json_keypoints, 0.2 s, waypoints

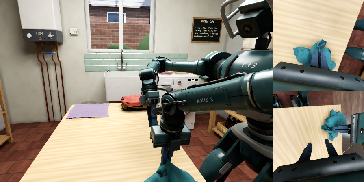R 433 -19 937, -1 52 -85, -3 85 52, 44. L 424 128 883, 1 -17 -98, -100 -3 -1, 5. Base. Camera 588 562 1230, -14 -96 -26, -99 14 1
{"right": {"points": [433.9, -81.9, 1039.5, 433.4, -46.5, 920.4, 431.6, 8.2, 954.1]}, "left": {"points": [422.5, 149.2, 1001.2, 411.5, 128.1, 883.0, 436.0, 128.8, 883.1]}, "base": [0.0, 0.0, 0.000]}

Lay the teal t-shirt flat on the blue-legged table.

{"left": {"points": [434.2, 147.7, 1028.3, 423.9, 126.7, 910.0, 446.9, 127.3, 910.1]}, "base": [0.0, -0.1, 0.000]}
